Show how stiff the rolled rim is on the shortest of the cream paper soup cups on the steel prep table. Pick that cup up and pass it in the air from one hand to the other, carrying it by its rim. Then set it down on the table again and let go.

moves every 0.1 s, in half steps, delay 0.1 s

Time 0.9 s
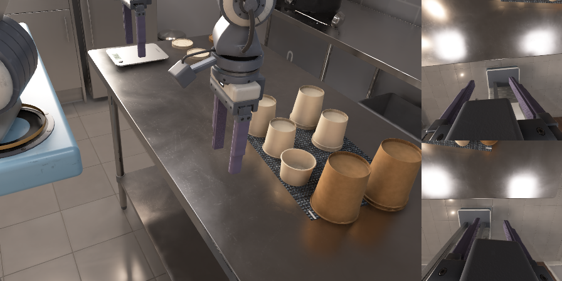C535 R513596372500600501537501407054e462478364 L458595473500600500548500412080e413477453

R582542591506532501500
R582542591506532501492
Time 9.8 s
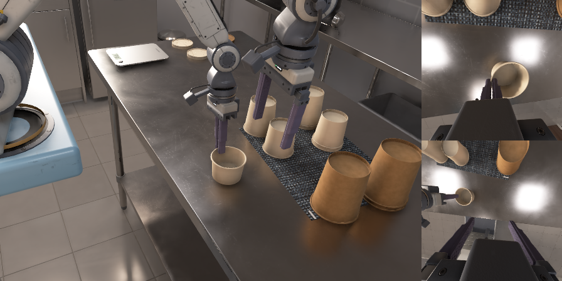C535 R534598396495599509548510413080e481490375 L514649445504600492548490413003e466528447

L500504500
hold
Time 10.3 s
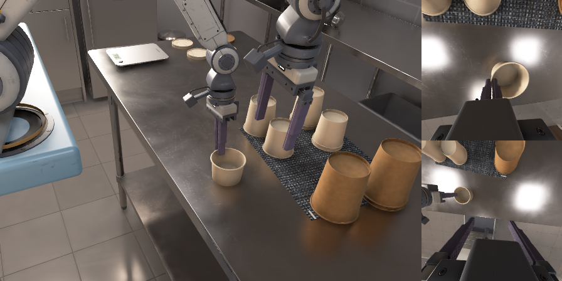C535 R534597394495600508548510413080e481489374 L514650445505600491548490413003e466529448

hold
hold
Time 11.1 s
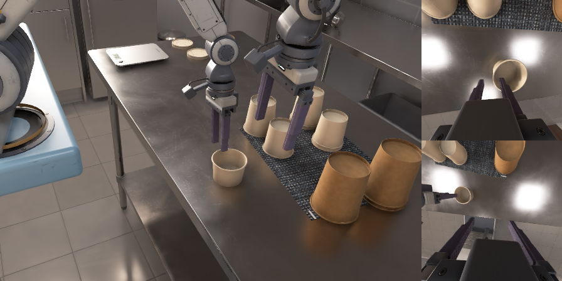C535 R534597394495600508548510413080e481489374 L513643447505599491548490413050e464525448

L445412553501500502514
L447434549
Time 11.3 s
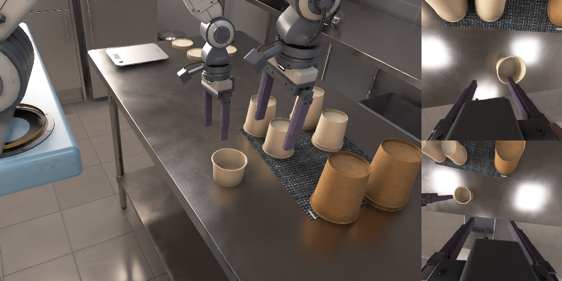C535 R534597394495600508548510413080e481489374 L510635450505599491548490413080e460517450

L459452538
L475474523
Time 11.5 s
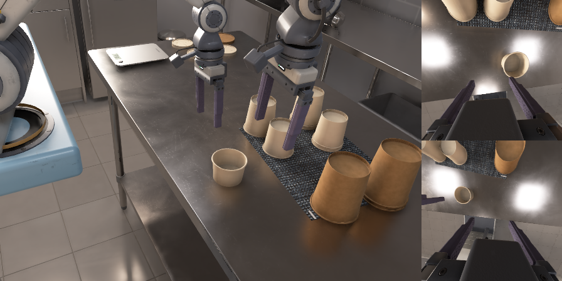C535 R534597394495600508548510413080e481489374 L505629455505600492548490413080e456510452

hold
hold
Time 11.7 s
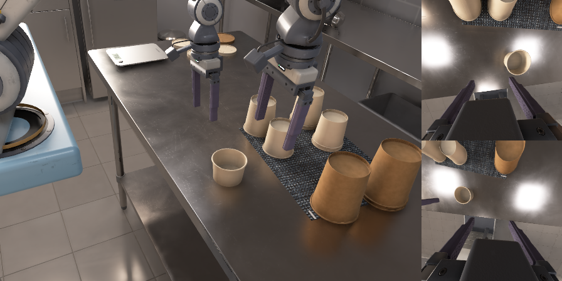C535 R534597394495600508548510413080e481489374 L503627457505600492548490413080e454507454

hold
hold
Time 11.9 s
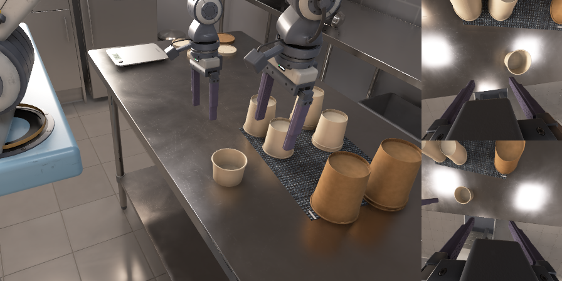C535 R534597394495600508548510413080e481489374 L503627457505600492548491413080e454507454

hold
hold
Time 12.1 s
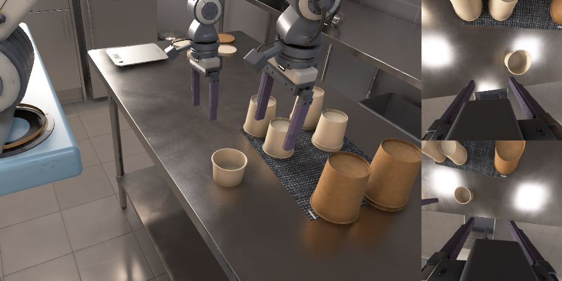C535 R534597394495600508548510413080e481489374 L503627457505600492548491413080e454507454

hold
hold
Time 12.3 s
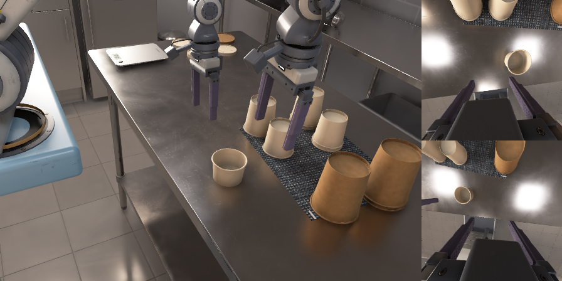C535 R534597394495600508548510413080e481489374 L503627457505600492548491413080e454507454

hold
hold
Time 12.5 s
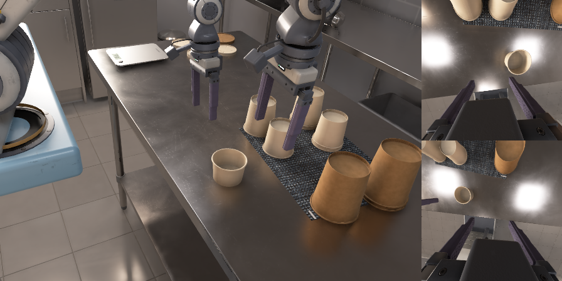C535 R534597394495600508548510413080e481489374 L503627457505600492548491413080e454507454

done
